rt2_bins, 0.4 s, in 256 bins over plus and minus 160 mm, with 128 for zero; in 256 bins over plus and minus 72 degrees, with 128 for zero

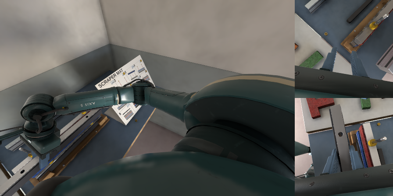R 402 146 206, -6 52 -86, 94 32 13, 27. L 448 317 204, 40 -32 -86, -63 -77 -1, 34. Base. Camera 90 -54 605, 53 -46 -71, -66 -75 0

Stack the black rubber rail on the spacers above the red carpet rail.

0 155 127 174 124 138 130 254 128 129 128 128 128 128 177 128 128 128
